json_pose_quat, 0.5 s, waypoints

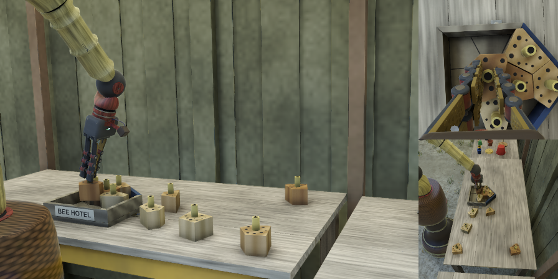R 528 -15 126, 8 34 -94, 98 -21 1, 15. Camera -735 -701 416, 96 24 -15, 24 -97 -3
{"arm": {"position": [0.528, -0.015, 0.126], "rotation": [0.109, -0.765, -0.619, -0.140], "gripper": 0.015}}

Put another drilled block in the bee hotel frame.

{"arm": {"position": [0.529, -0.015, 0.098], "rotation": [0.108, -0.765, -0.619, -0.141], "gripper": 0.000}}
